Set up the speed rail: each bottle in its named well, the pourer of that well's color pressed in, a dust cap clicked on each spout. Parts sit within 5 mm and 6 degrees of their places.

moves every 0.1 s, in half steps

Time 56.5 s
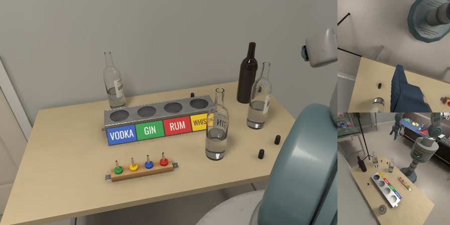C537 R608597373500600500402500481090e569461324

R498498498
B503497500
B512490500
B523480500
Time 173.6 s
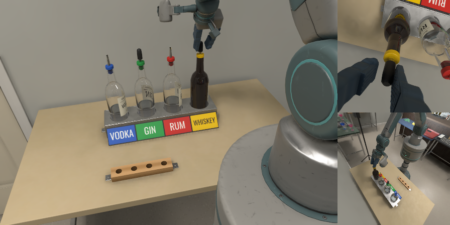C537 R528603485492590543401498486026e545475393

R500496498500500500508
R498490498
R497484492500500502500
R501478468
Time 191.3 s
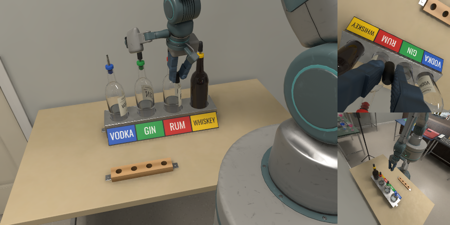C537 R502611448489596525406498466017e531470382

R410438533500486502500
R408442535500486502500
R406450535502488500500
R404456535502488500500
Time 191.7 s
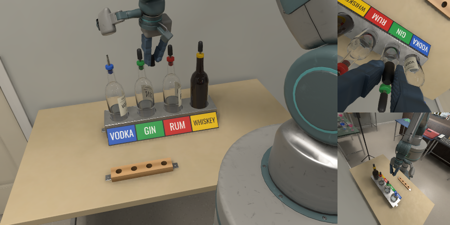C537 R481599455487596524410498457017e525471380

R400462536500488502500
R400466538500488502500
R400474538502488502500
R400480536502490502500
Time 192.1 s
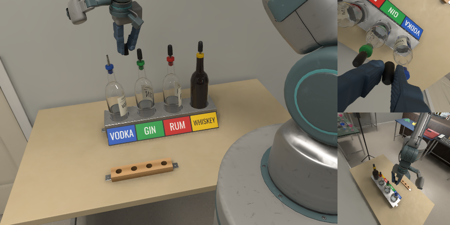C537 R462593463485596522413498450017e516479383

R414488532502492502500
R433494524502494502500
R465496513
R490494503
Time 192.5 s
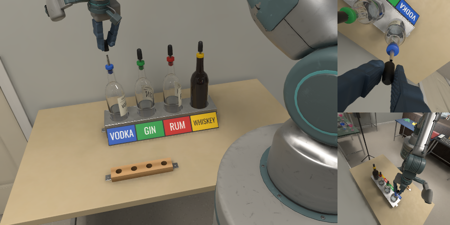C537 R444591469484596522416498446017e508487387

hold
hold
hold
hold
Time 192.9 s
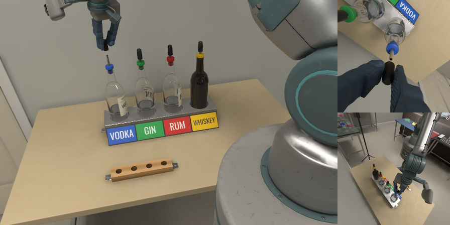C537 R444591469483596522416498446017e508487387

R504498498
R506498499
hold
hold
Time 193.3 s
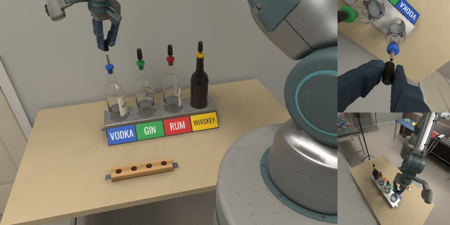C537 R445591469483596522416498446017e508487387

hold
R502510496
R500524496
R500530498
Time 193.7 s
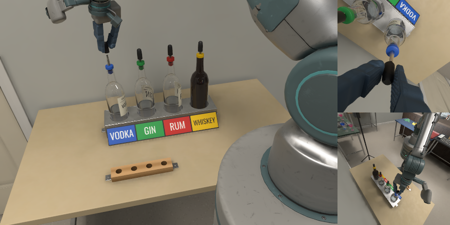C537 R445593469483596522416498446017e508489388

R502524498500498500500
R504524496
R504528496
R502528498
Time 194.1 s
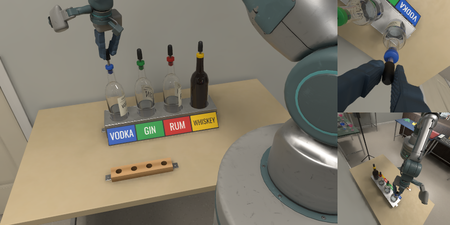C537 R444600469483596522416498445017e507491389

R502524498
R502522496
R505528494
R505530494
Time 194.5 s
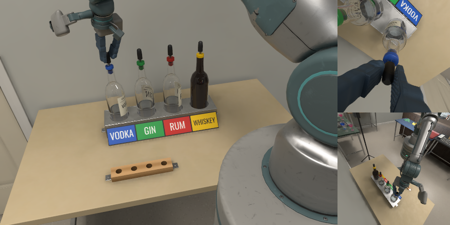C537 R444603469483596523416498445017e506493390

R504526496
R504512496
R504496498
R504492498
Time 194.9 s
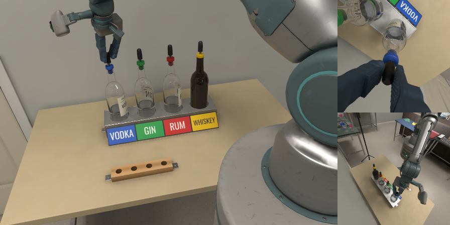C537 R444603469483596522416498445017e506493390

hold
hold
R504492496500500500510
R502492496500500500508
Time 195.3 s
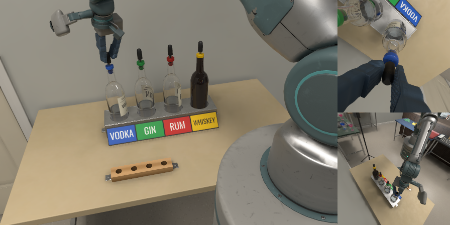C537 R445603469483596522416498445017e506492390

hold
hold
R504498498498502500509
R502494498
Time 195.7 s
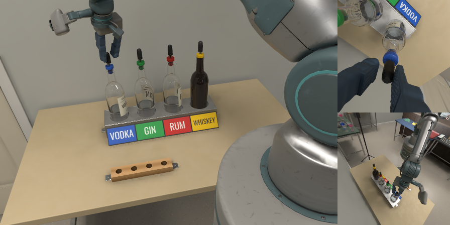C537 R444602469483596521416498445025e506492390

R501490494500500500500
R510484477
R526478456
R544468438502498502500
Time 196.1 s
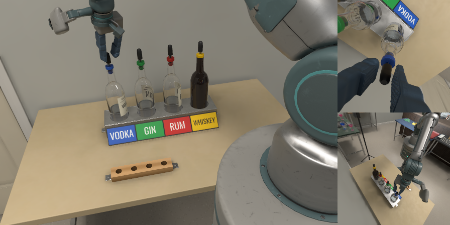C537 R446600465483596521416498445027e508487386

R555466427502498502540
R562470426502500502540
R564478426504500502533
R565480428504500502500
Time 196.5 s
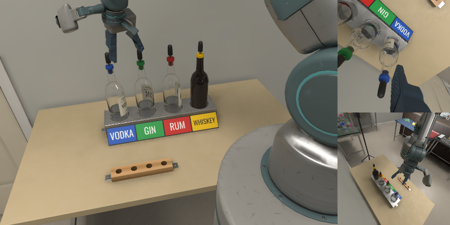C537 R457594451481595524417497445081e517472376

R565480430504502502500
R556482441504502502500
R541486454502500502500
R523492474
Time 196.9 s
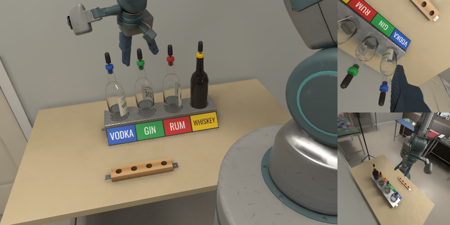C537 R469591438479594527416497445081e525462366

hold
hold
hold
hold
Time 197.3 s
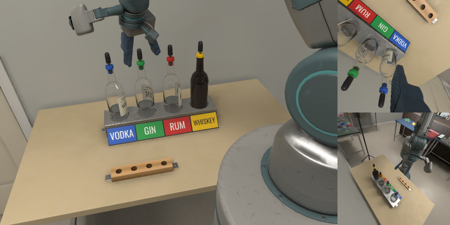C537 R471591436479594527416497445081e525462366

hold
R502494498
R502494498
hold
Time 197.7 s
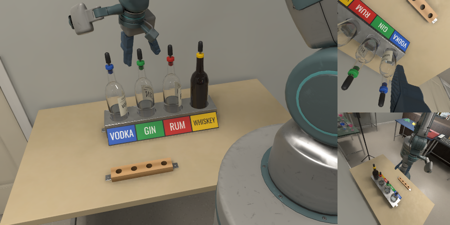C537 R471590436479594527416497445081e526462365

hold
hold
hold
hold
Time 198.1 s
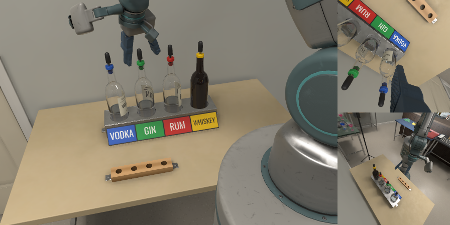C537 R471590436479594527416497445081e526462365

hold
hold
hold
hold
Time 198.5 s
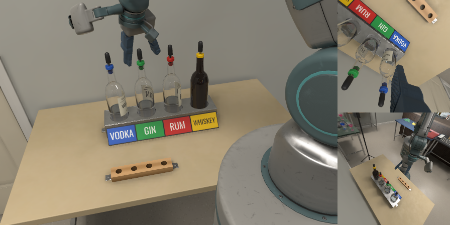C537 R471590436479594527416497445081e526462365

done
